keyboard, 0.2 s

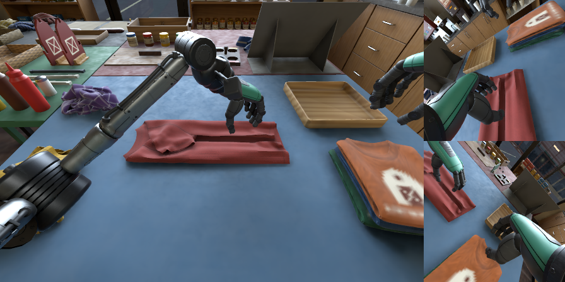R 346 202 284, 1 100 1, -30 -1 95, 35, tips 15 22 124, 21 72 125, 4 72 125, -13 73 121, -28 74 109. L 81 297 350, 5 100 1, -91 4 -41, 50, tips 15 -14 124, 21 -79 126, 4 -79 125, -13 -79 121, -28 -82 109. Base. Head 0 30. Camera 378, 0 71 70, 100 0 0

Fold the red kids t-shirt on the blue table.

R> d7 r4 s4 q1 L> d22 f8 w5 e7 l1
